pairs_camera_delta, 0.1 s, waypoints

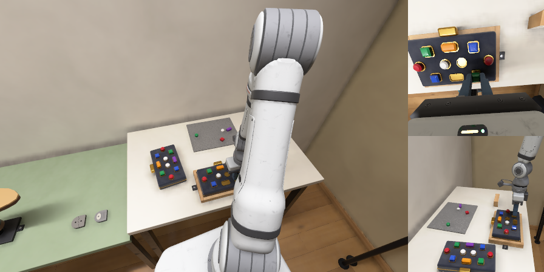R 141 169 806, 0 68 74, 97 -19 18, 18. Base. Camera 778, 0 -68 -73

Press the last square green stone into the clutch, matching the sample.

position x=+0 y=+0 z=+0 grip=-18 | base forward=+0 left=+0 turn_left=+0.0
